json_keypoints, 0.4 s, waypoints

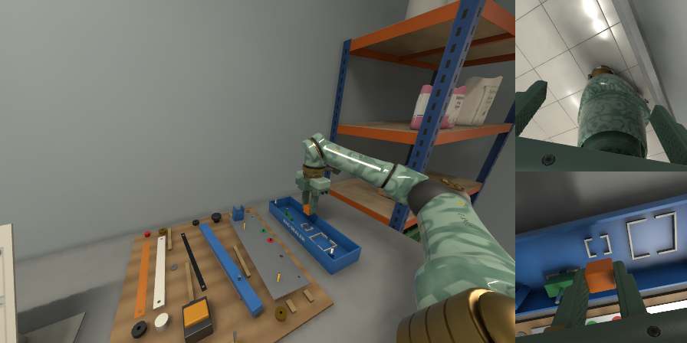R 453 -561 100, 0 1 -100, -94 34 1, 27. L 330 349 63, -7 -1 -100, 49 -87 -3, 110. Base. Head -46 20. Camera 221 -67 424, 65 -67 -35, -72 -70 0
{"right": {"points": [453.4, -562.3, 219.5, 474.9, -568.9, 99.3, 430.9, -553.2, 99.7]}, "left": {"points": [338.5, 350.1, 182.6, 362.0, 292.8, 61.0, 297.9, 405.8, 64.9]}, "base": [0.0, 0.0, 0.000], "head": [-0.800, 0.355]}

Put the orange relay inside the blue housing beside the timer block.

{"right": {"points": [453.6, -567.0, 207.0, 462.7, -570.0, 86.9, 443.8, -563.3, 87.0]}, "left": {"points": [338.0, 351.1, 182.7, 362.0, 293.6, 61.3, 297.9, 406.7, 64.7]}, "base": [-0.2, -0.2, -0.001]}
